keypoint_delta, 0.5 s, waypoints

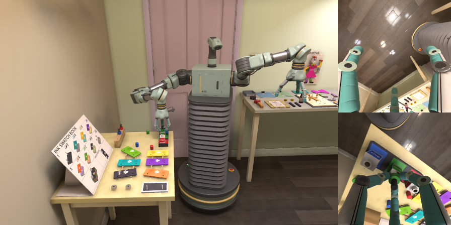R -70 697 1353, 0 100 0, 6 0 -100, 24, tips 0 -21 146, 17 9 146, -17 10 146. L 674 442 1216, 0 100 0, -97 0 25, 142, tips 0 82 147, 71 -41 147, -71 -41 147. Base. Camera 777, -1 39 92, 100 4 0

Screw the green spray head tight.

R500496501457499478544500521t500498500i503502500m496502500 L500500500 B500500500
